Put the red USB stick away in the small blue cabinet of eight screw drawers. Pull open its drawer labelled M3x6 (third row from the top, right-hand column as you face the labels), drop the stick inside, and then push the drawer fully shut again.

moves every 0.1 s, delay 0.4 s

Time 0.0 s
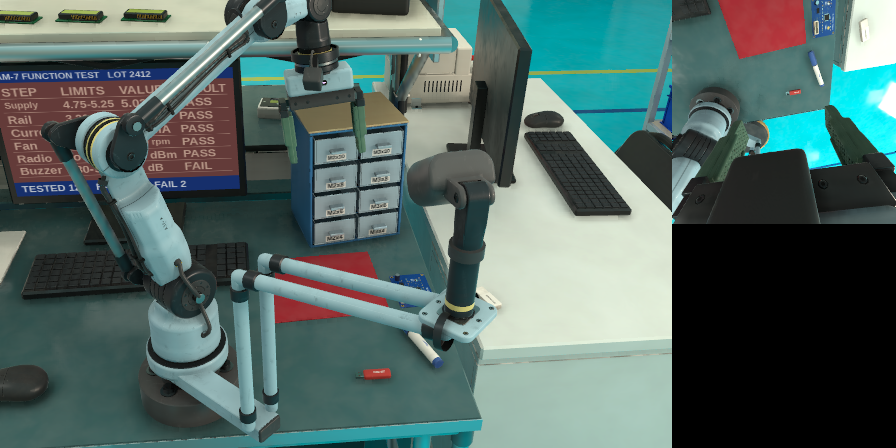C530 R501616502512599491598489517094

hold
R503504505503500499500
R507511512507499499494
R511520520512498498500
R515526528516497497495
R518531534518496497500
R520534537518495498496
R520535537517495499500
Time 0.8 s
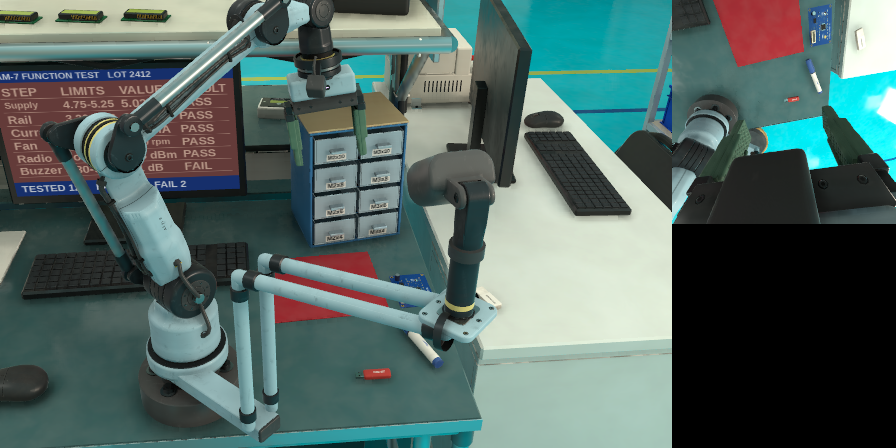C530 R503619505513599497598487517088

R520535537516495500496
R520536537513495502500
R520537538511495504496
R519537537510495505500
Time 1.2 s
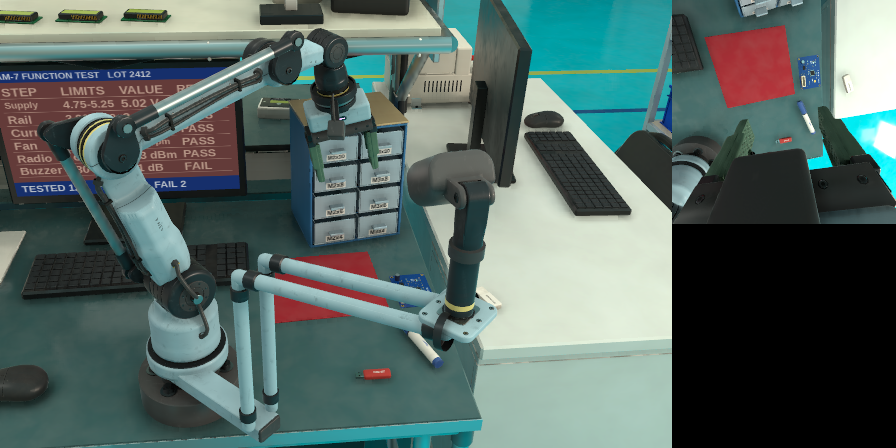C530 R510633519516596522596480519079

R519536536508495507496
R519537536506495508500
R518537535505496509497
R518537535505496510500
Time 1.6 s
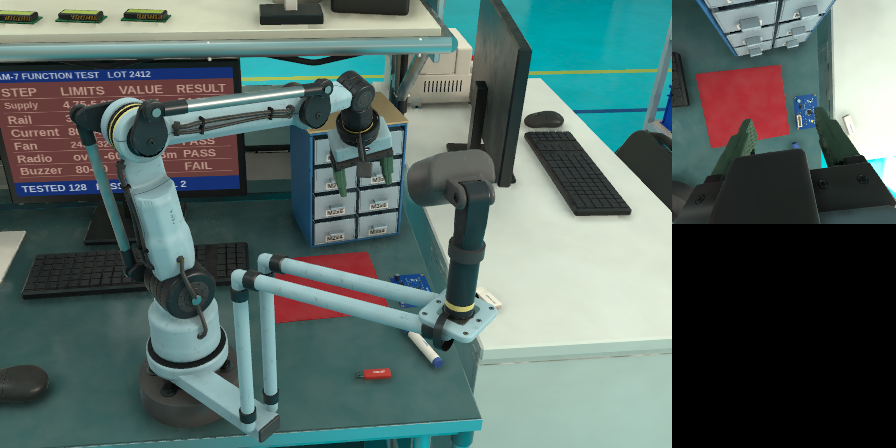C530 R518647534510591540596480522071

R518536534504497510500
R515530528502497509500
R511524522501498507500
R507514513501499504500
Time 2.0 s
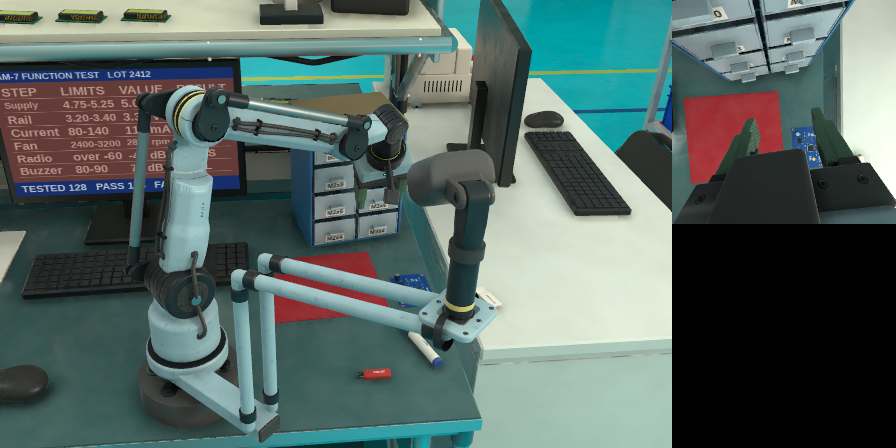C530 R525663548497588548596489526064

R503506505501500502497
R501501501500500500497
R500499500500500500497
hold
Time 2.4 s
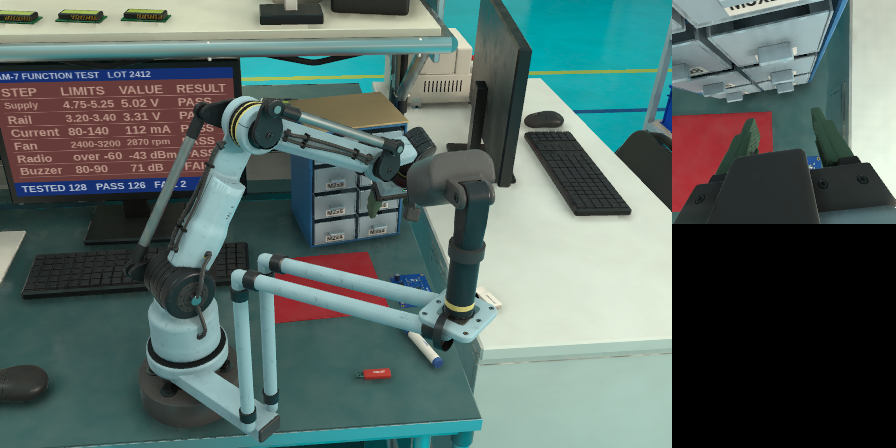C530 R531674559485585550595500530064

hold
hold
R498506508500500500494
R495511517500500500488
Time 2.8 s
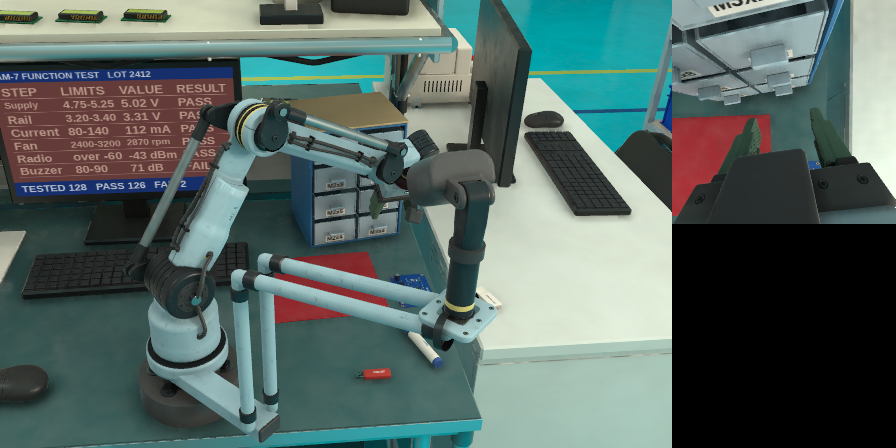C530 R531675560484585550595500530061

R494511521
R494507520500500500497
R495503518
R495501515
R498500509
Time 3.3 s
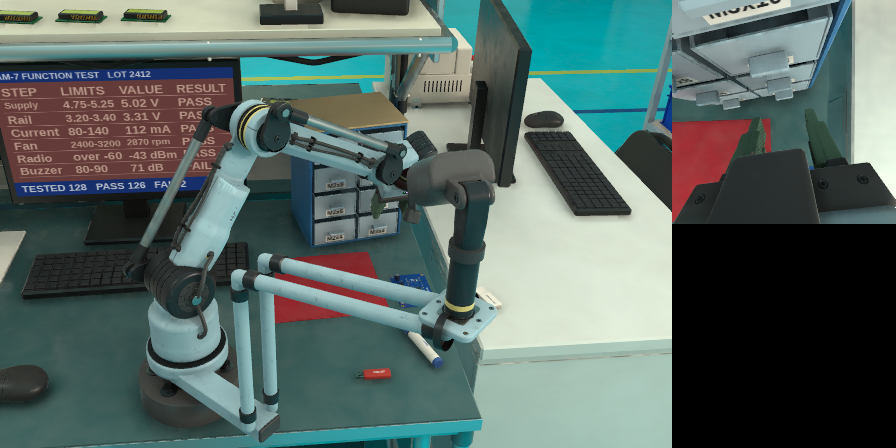C530 R531677563484585550595500530049

hold
hold
R500500500500500500460
R500500500500500500460
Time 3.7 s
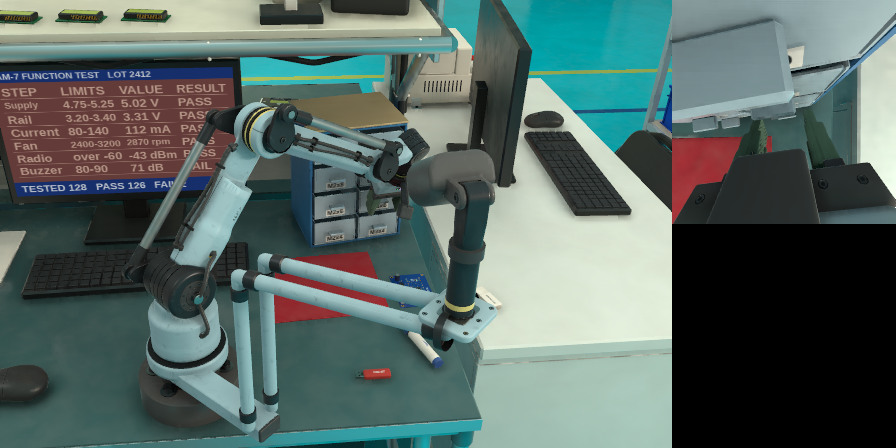C530 R528679570484585550595500530046

R500500500500500500460
hold
hold
R500500500500500500462
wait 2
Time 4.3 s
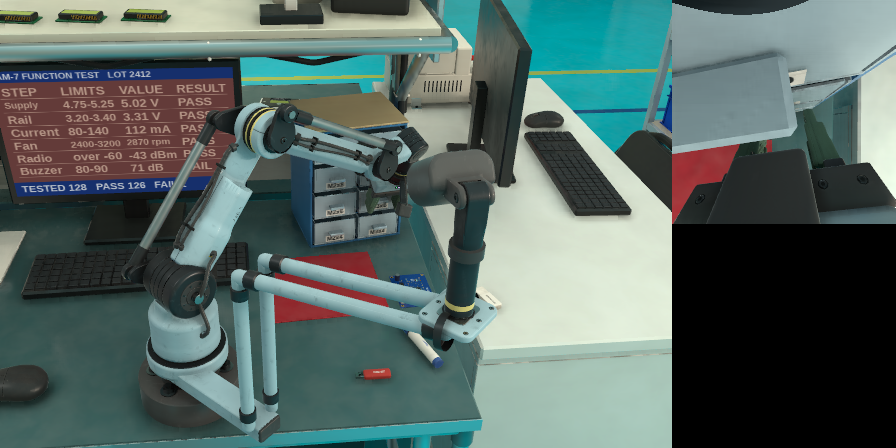C530 R528679571484585550595500530045

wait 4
R503500489
R506500479
R508500471
R509500470
R509500469
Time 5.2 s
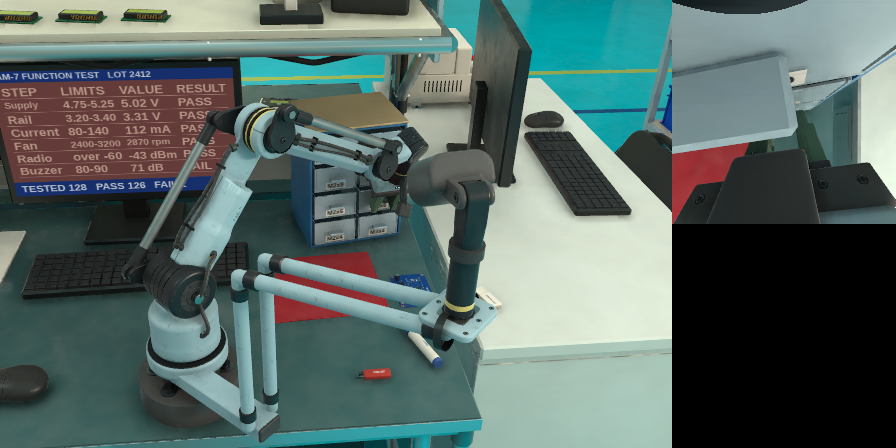C530 R528679571484585550595500530030

R509500470
R508500473
R506500478
R503500487
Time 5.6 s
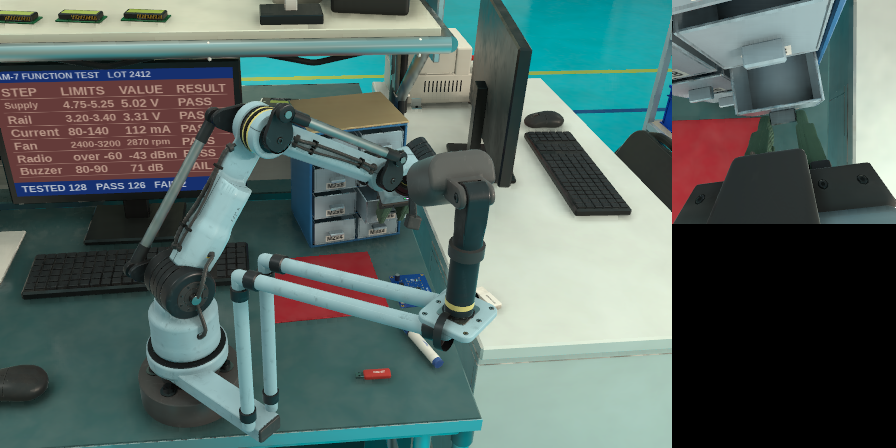C530 R532679560484585551595500530030

R501500495
hold
hold
R500500500500500499519
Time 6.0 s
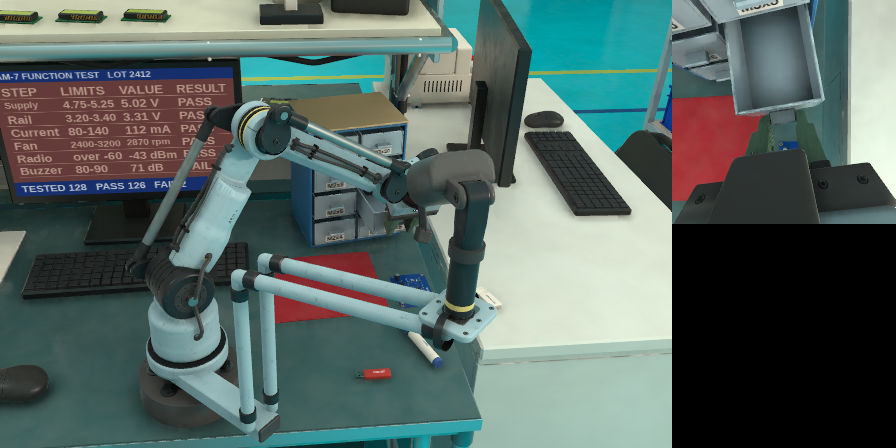C530 R535679550484585551595500530030

hold
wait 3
R500500500500500500500
R500500498
R503498487500501500500
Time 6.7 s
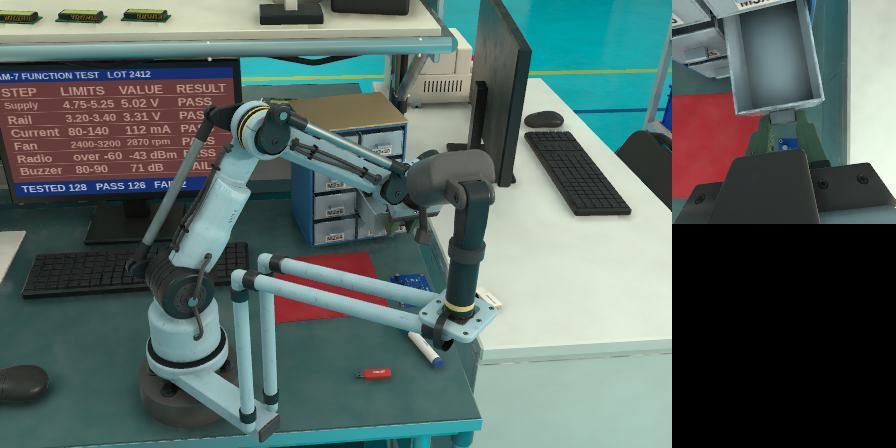C530 R535679549484585551595500530032

R505497473500503500500
R501499462499514501500
R495503457497526502500
R490506455496532502500
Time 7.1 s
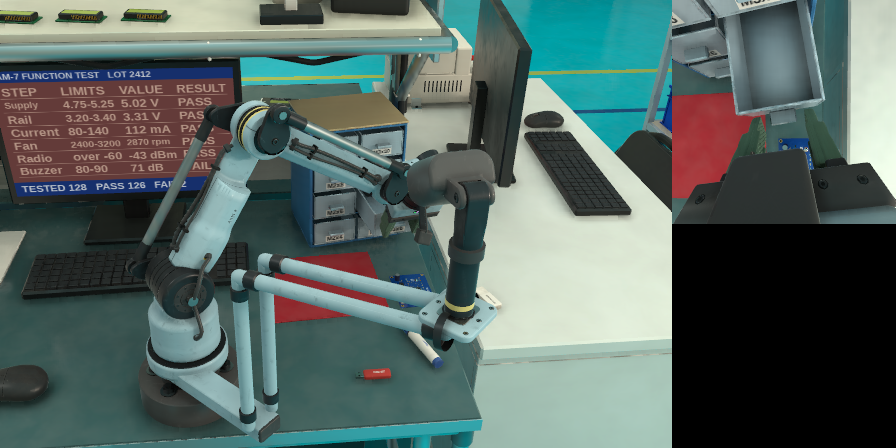C530 R535679549484585551595500530049

R489507455497533502500
R488507454497534502500
R488507454497533502500
R487507453496533502500
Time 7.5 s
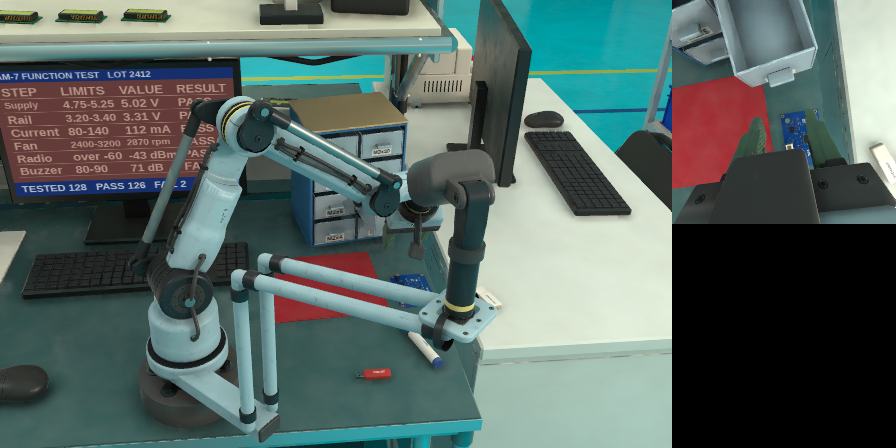C530 R535679535493585552599502511049

R487508452496534503497
R487508453496533503500
R487507451497533502500
R487507451497534502500
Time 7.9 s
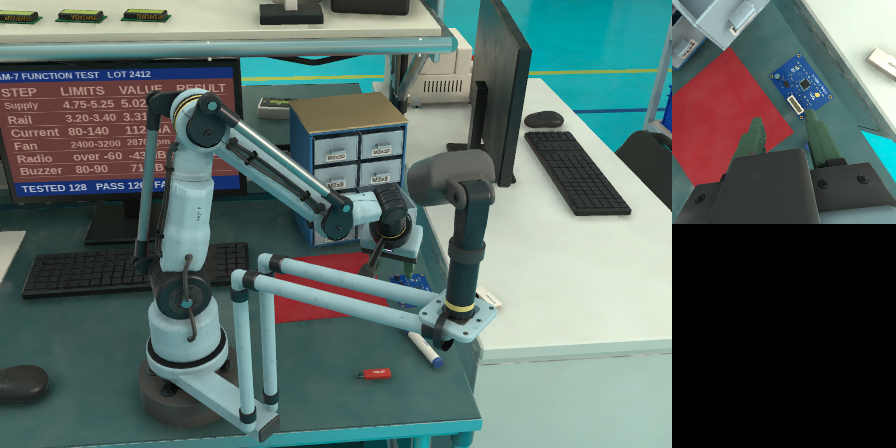C530 R531681517514587547594504465049

R486507451496534503500
R486507452496533503500
R486506454496531502500
R489505462497526502500
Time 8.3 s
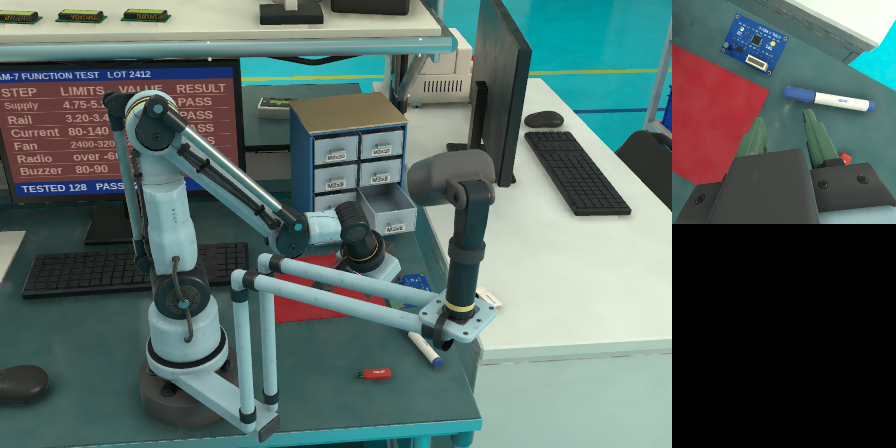C530 R525684497530590532567504426046

R492504473498519501500
R496502486499510501500
hold
hold
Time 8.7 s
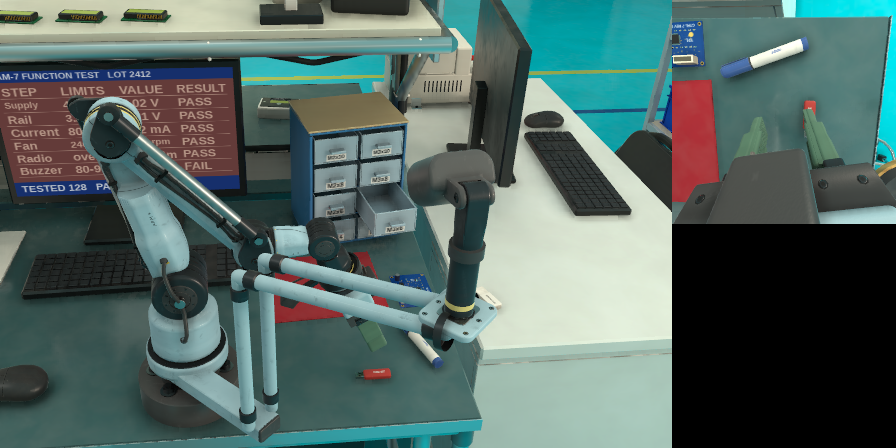C530 R520687477537592512527502404046

hold
R506509501499499500497
R510519503499499500493
R511521503500499500500
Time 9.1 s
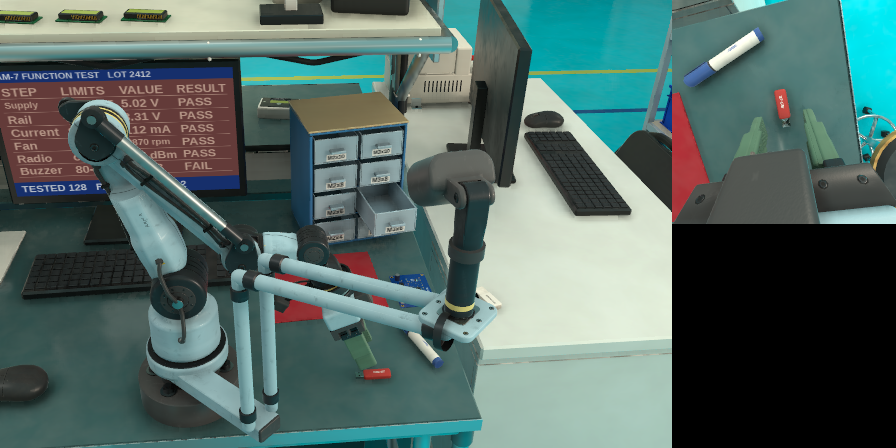C530 R517688470538593504509501400046

R509519502500499500488
R507516501
R506514501
R503509500
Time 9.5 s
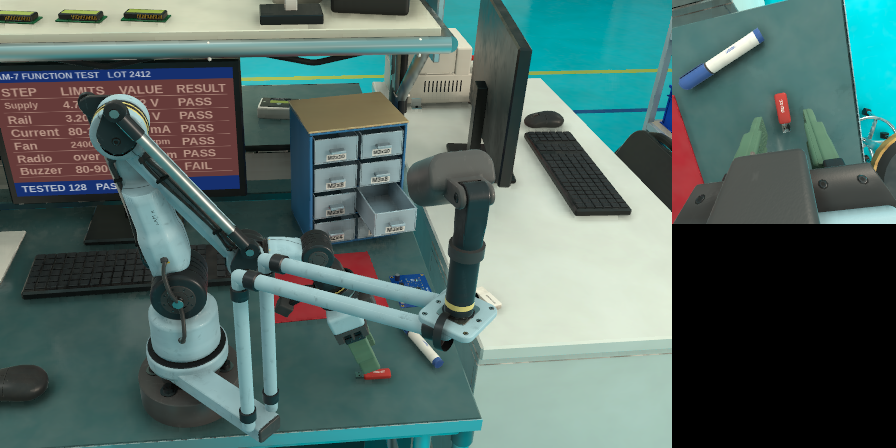C530 R519692471538593504510500401046

hold
R500500500
R500499500500500500466
R500500500
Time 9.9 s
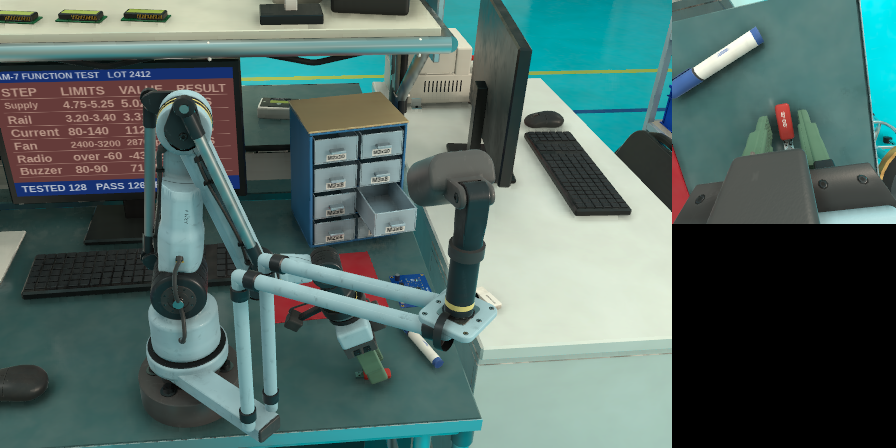C530 R523699471538593504511500401034

hold
hold
hold
hold
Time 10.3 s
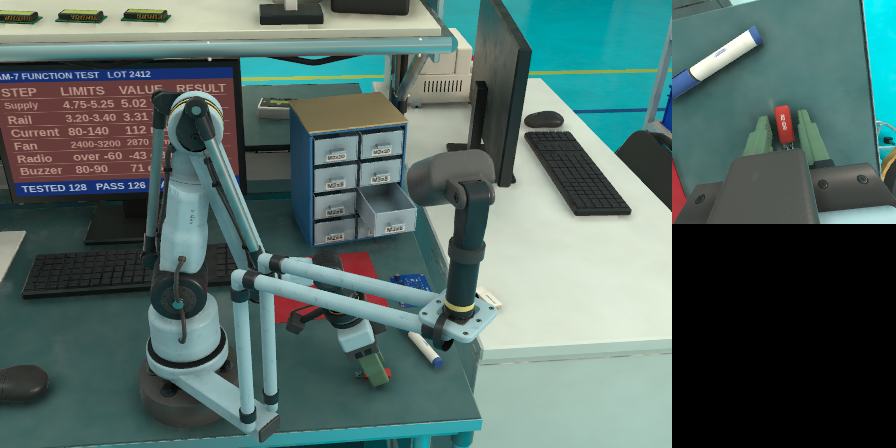C530 R523700471538593504511500401034

hold
hold
R500486503500499500500
R501473508500497500500
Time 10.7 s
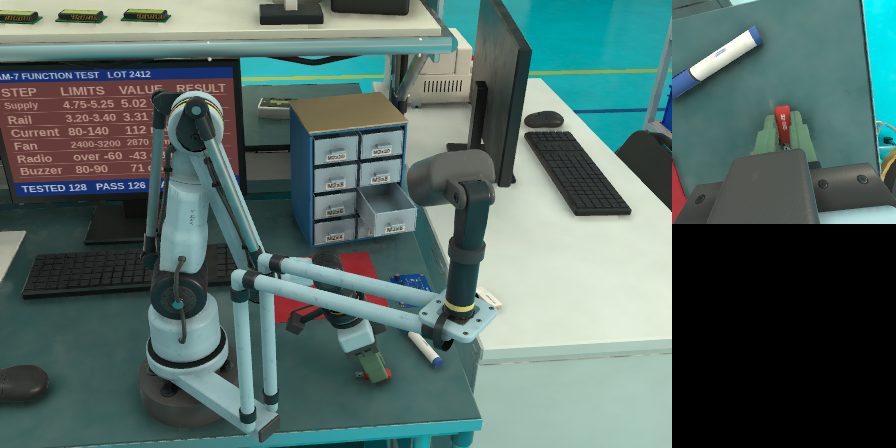C530 R523700471538593504511500401017

R503466522500488500500
R505466536500479499500
R506467547500473498500
R506468550500472498500
R506470552500471498500
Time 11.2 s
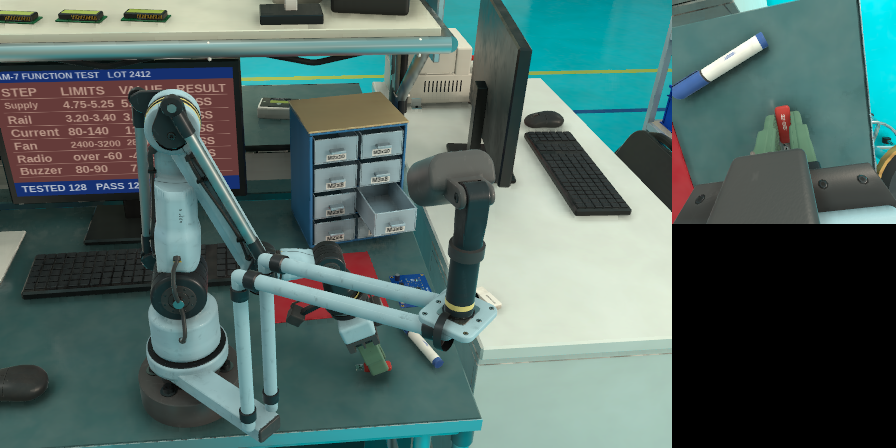C530 R523694473537593504513500401017

R506472553500471499500
R507474555501470499500
R506476555501470499500
R506479555500470498500
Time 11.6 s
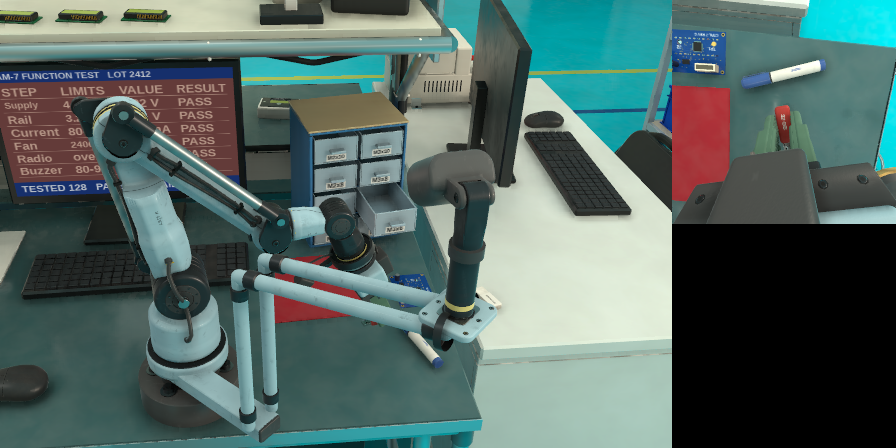C530 R525681489535592515544498410017

R506482557500469498500
R506485557500469498500
R505488557500469499500
R505491557500469499500
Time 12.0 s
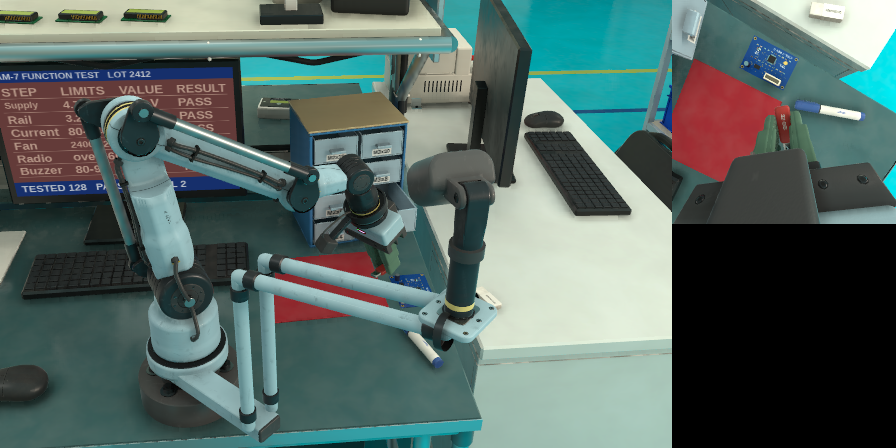C530 R527671510527592528576497435017

R505493557500469499500
R505497557501471498500
R504502553501474498500
R502507542500477499500
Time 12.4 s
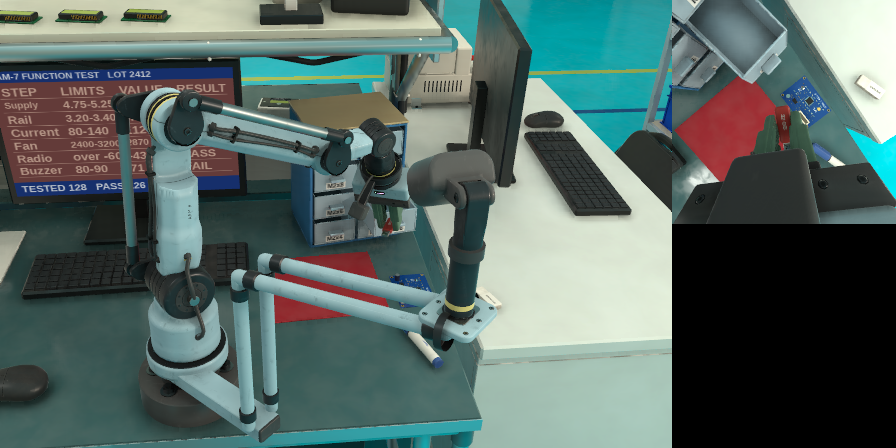C530 R530664533515592537596495473017

R500509527500483499500
R499507513500490500500
hold
hold
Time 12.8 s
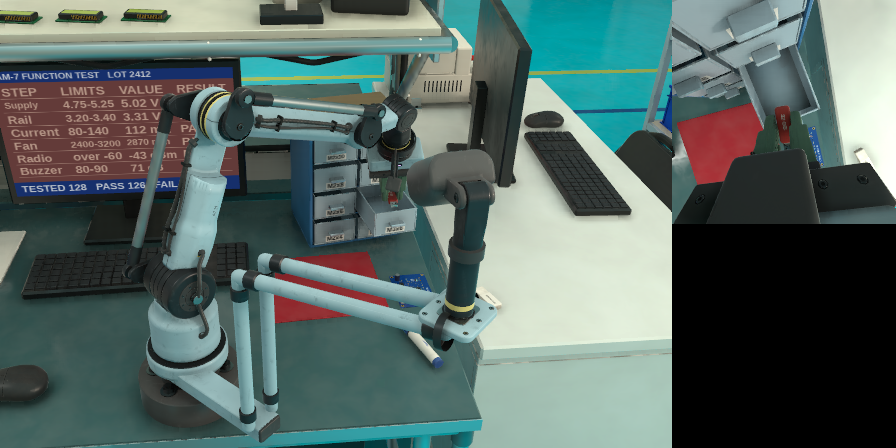C530 R531663556501592540599493513017

hold
hold
R499512504
R498524507
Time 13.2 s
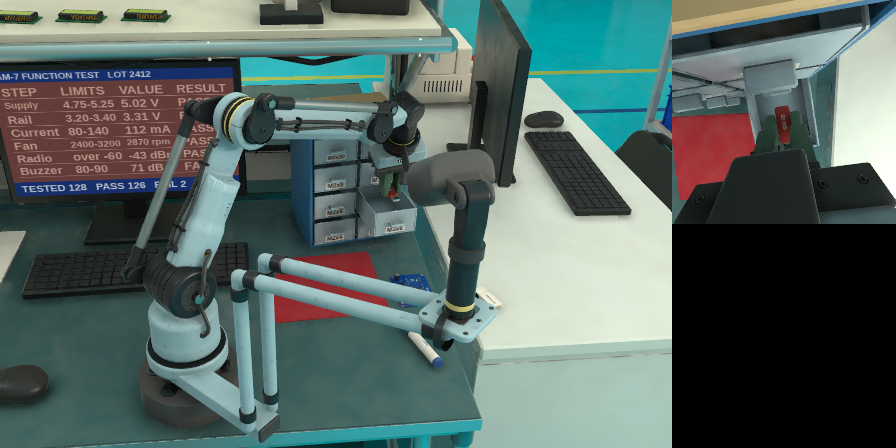C530 R531665563495592539595493530017

R498531506
R499529503
R500524501
R500518500500500500515
R500510500
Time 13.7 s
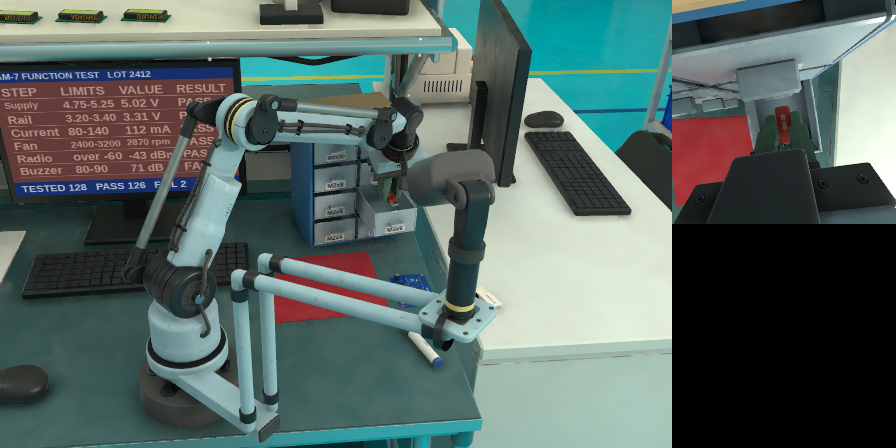C530 R531670565495592539595493530017

hold
R500500500
hold
hold
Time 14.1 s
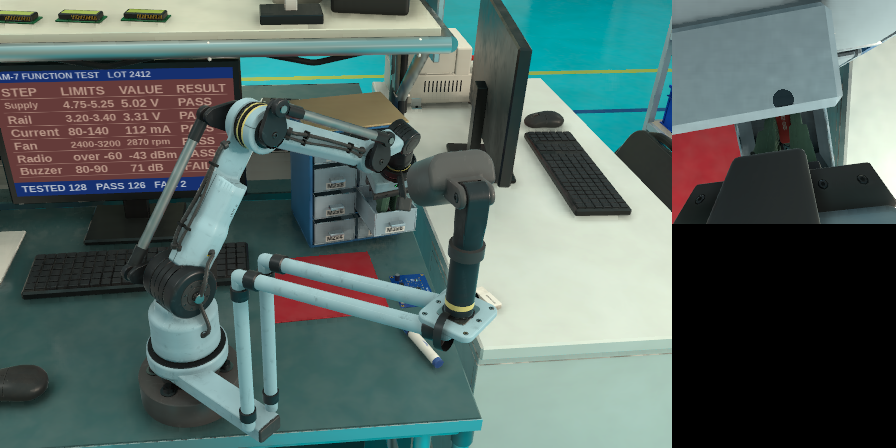C530 R531680565495592539595493529017

hold
hold
R501487498
R501473495
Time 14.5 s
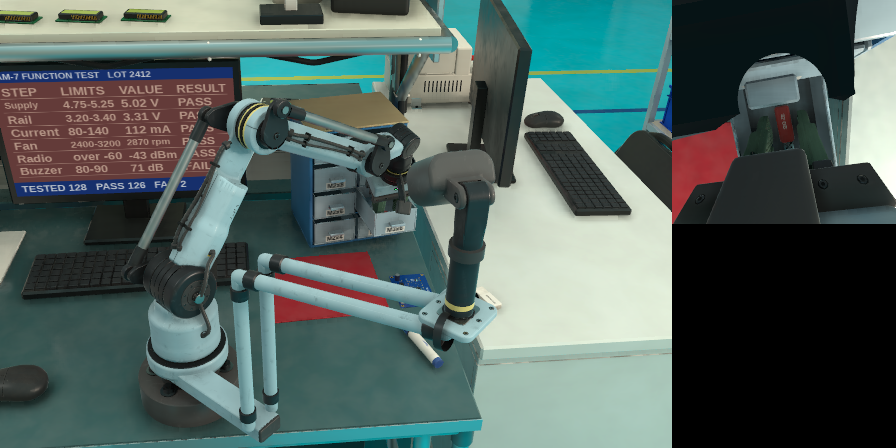C530 R531681565495592539595493529032

R503461489
R505458483501500500512
R509470471503500502500
R511491461506500505516
R510515463508500507500
R507530474508499507500
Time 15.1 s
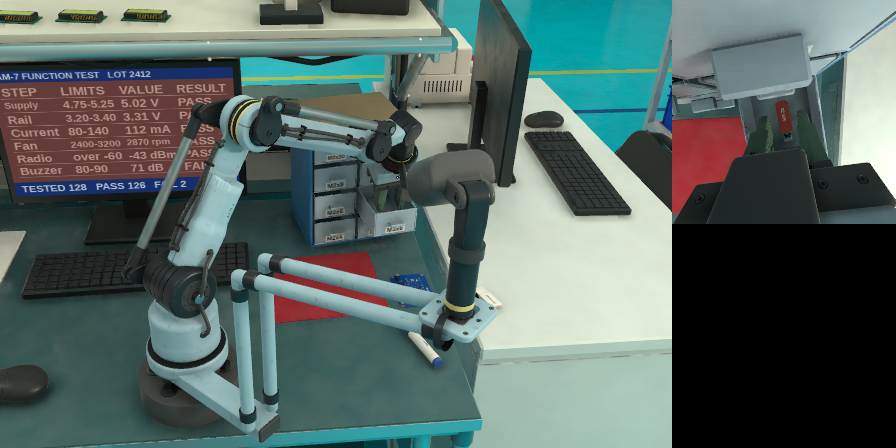C530 R531672563495592539595493530032

R503533487505499505500
R501526496503500503500
R499515500501500502500
hold
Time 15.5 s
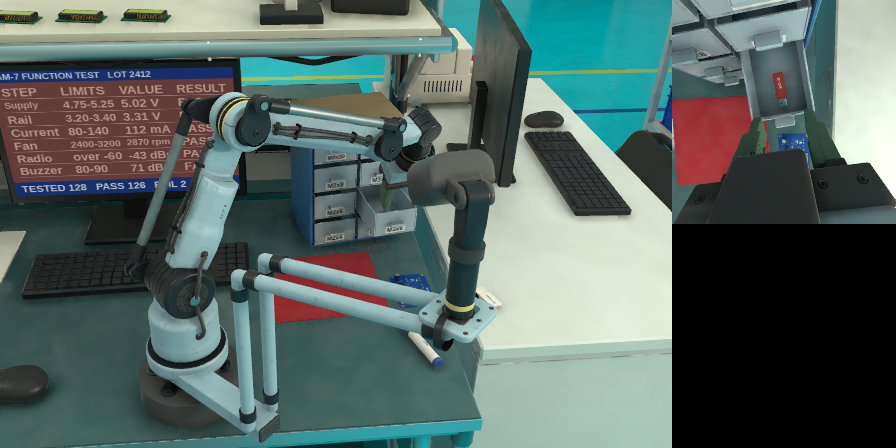C530 R535666550490588546596496529048

R500501500
R500500500500500500500
hold
R499501503
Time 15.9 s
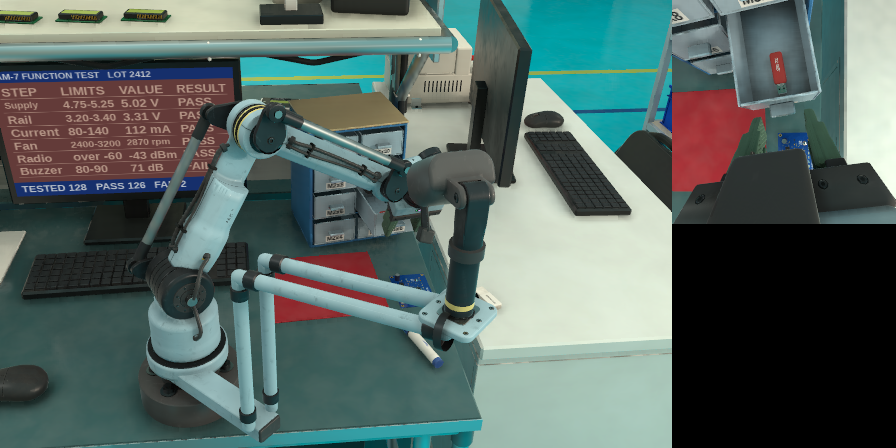C530 R536677547485585551596500529048

R498504509
R496505516
R493503521
R492501526
R491500530
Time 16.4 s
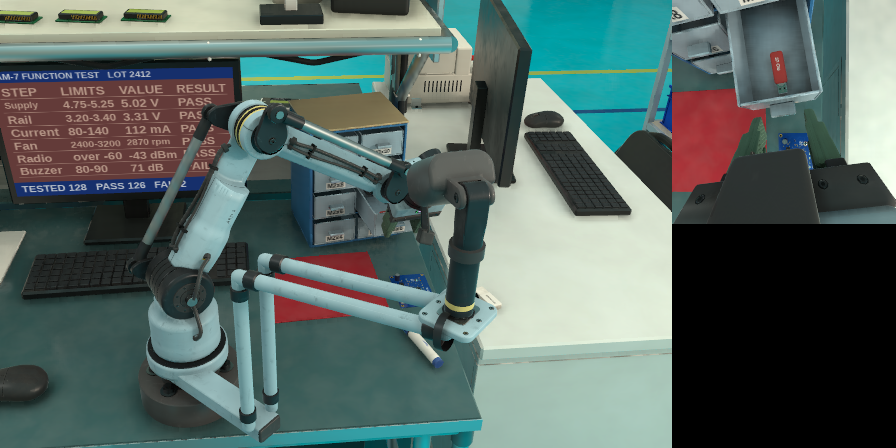C530 R535677547484585551596500530048

R490500532
R490500532
R492500527
R495500519
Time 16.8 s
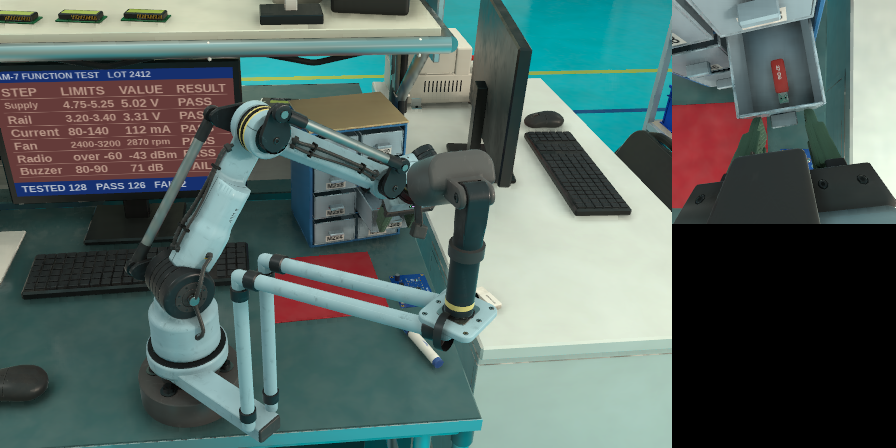C530 R533679555484585550596500530048

R496500513
R497500510
R497500508
hold
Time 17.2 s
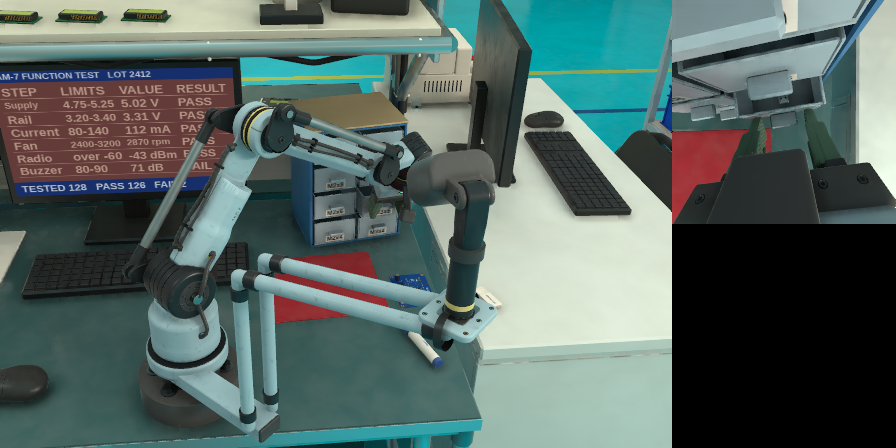C530 R529679567484585550596500530048

hold
R504497488499500498508
R509493474498500496524
R513483463496500495500
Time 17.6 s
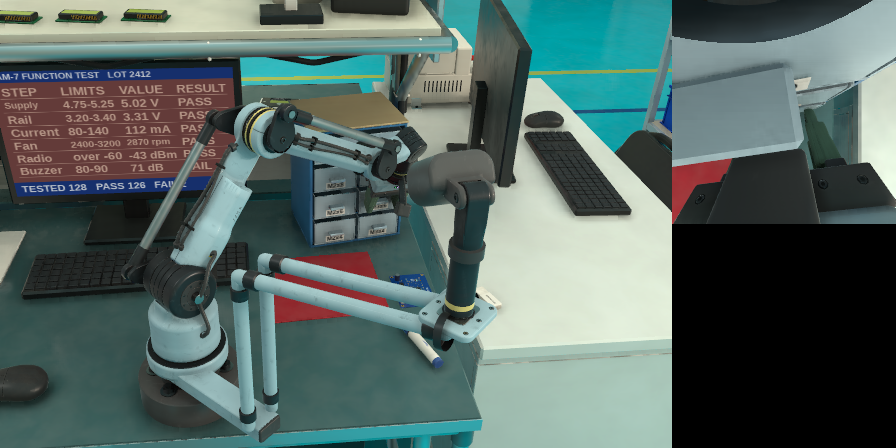C530 R528679572484585550596500530048

R512474462495500494531
R510473468496501495500
R508478476497501496500
R504488488498500498500
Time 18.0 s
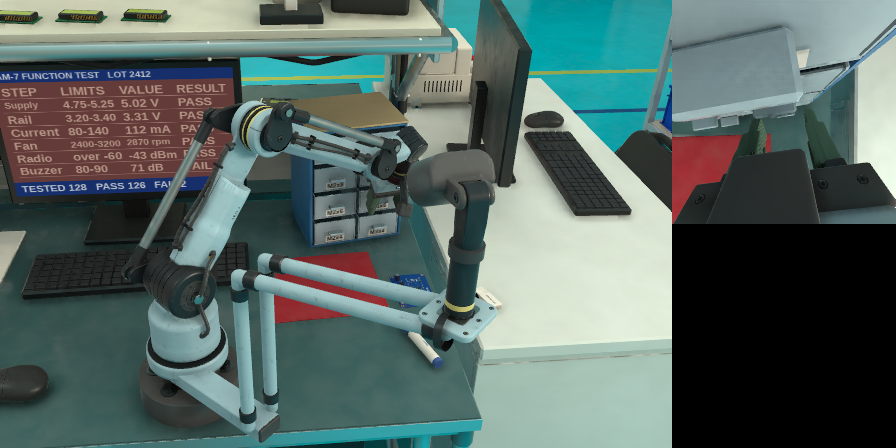C530 R530678567487586549596498530049

R502496496
R500500500
hold
hold
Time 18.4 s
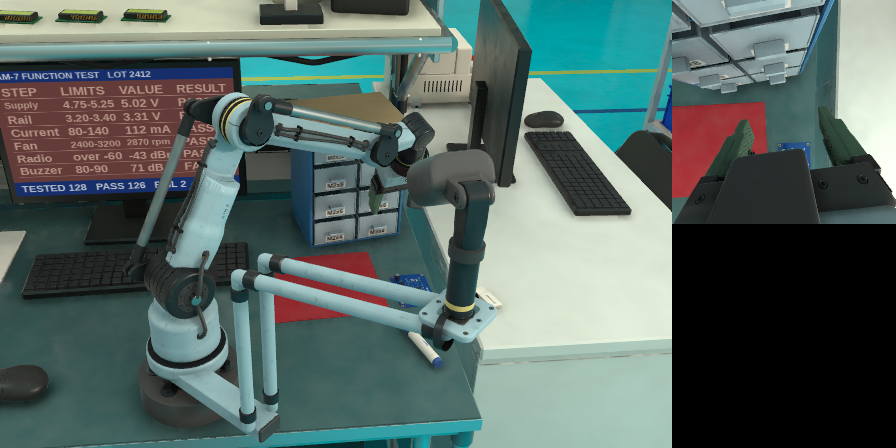C530 R534668554493589545595493529080

hold
hold
hold
hold
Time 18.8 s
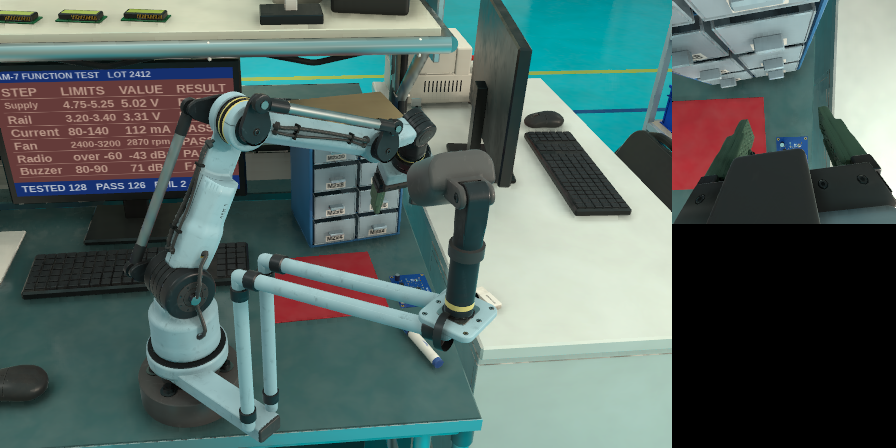C530 R534667553493590544595493530080

hold
hold
hold
hold
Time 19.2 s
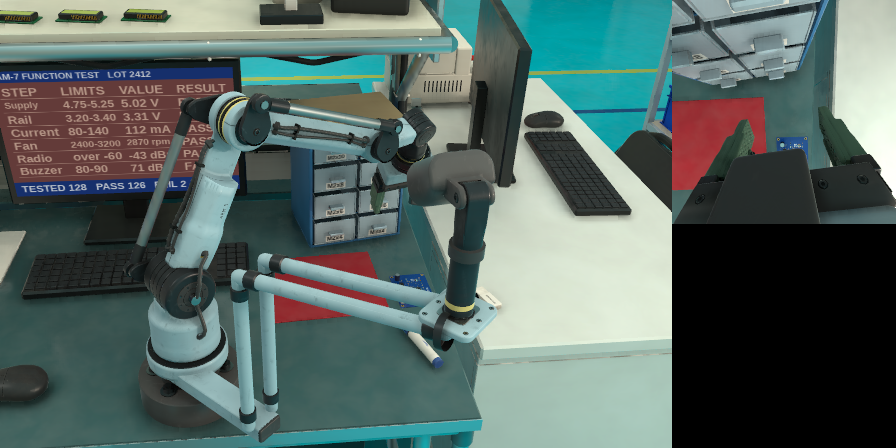C530 R534667553493590544595493530080

done
